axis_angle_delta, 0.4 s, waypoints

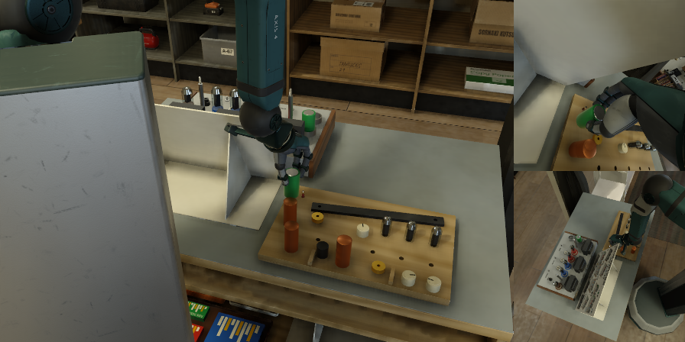R 362 -367 113, 0 -1 -100, 61 -79 1, 28, tips 15 26 124, 24 69 125, 6 69 125. Base. Camera -492 -138 767, 80 -14 -59, -20 -98 -3

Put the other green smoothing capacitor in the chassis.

position: 3.3 -1.5 9.2; rotation: 0.17 0.05 0.98 1.8; gripper: 1.3; thumb: 0.1 1.2 -0.3; index: -0.1 -0.6 -0.1; middle: 0.0 -0.5 -0.1
base: 0.0 0.0 0.0
